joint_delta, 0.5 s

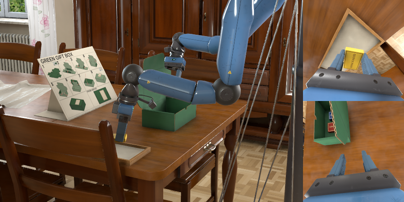R joints 13 37 54 31 -104 70, 608 -223 124, -11 54 -84, 98 19 0, 50. L joints 28 -2 107 -1 -93 4, 420 400 75, 18 11 -98, -53 85 0, 51. Torso joints 706. Base. Camera -587 1659 636, 55 -79 -26, -82 -57 0

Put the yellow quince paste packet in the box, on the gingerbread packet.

R500500501500500500500 L325467583481443593495 B500500500
